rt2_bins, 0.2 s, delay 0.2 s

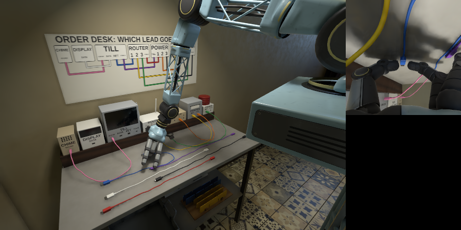R 709 146 819, 21 44 -87, -85 52 6, 19, tips 0 -22 158, 30 124 157, 0 20 160, -30 125 157. Base. Camera 67 530 1366, 68 -62 -40, -68 -73 -2

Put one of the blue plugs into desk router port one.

0 128 128 126 128 128 128 223 128 128 128 128 128 128 128 128 128 128 128 128 128 128 128
